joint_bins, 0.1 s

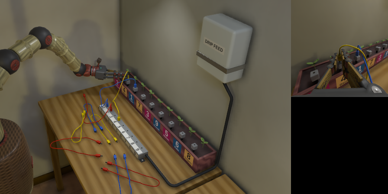R joints -46 62 10 72 -109 68 -34, 785 434 161, 96 -27 -13, -27 -96 -1, 11. Torso joints 261. Base. Camera 345 -1210 1141, 28 78 -56, 95 -31 3

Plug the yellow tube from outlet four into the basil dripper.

128 129 128 127 128 128 128 0 128 128 128 128
